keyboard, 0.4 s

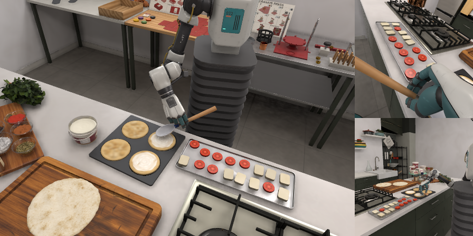R 68 695 802, 33 94 11, 32 0 -95, 11, tips 16 32 124, 25 58 126, 7 59 125, -10 43 56, -22 42 51. Base. Camera 758, 4 64 77, 100 -6 0

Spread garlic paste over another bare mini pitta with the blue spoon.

> a18 r52 s3 e1 x11
